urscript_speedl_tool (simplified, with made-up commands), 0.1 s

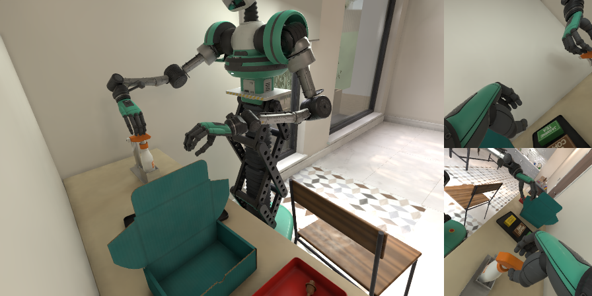R -373 329 947, 3 100 0, 64 -2 -77, 36, tips 15 21 125, 21 72 126, 4 72 125, -13 73 121, -28 74 109. L -122 329 722, -65 71 -28, 66 71 26, 30, tips 15 -24 125, 21 -69 125, 4 -69 125, -13 -69 121, -27 -71 109. Base. Camera 571, -3 42 91, 100 7 0

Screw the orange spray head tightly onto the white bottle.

right: speedl(in_tool([-0.005, -0.005, 0.067, 0.02, 0.02, -0.13]), a=5)
right: rq_move(186)
right: set_thumb([0.001, 0.022, 0.000])
right: set_index([0.000, -0.036, 0.000])
right: set_middle([0.000, -0.027, 0.000])
right: set_ring([0.000, -0.022, 0.000])
right: set_little([-0.001, -0.026, 0.000])
left: speedl(in_tool([0.000, 0.000, 0.000, 0.00, 0.00, 0.00]), a=5)
left: rq_move(175)
left: set_thumb([0.000, 0.000, 0.000])
left: set_index([0.000, 0.000, 0.000])
left: set_middle([0.000, 0.000, 0.000])
left: set_ring([0.000, 0.000, 0.000])
left: set_little([0.000, 0.000, 0.000])
set_base([0.000, 0.000, 0.00])
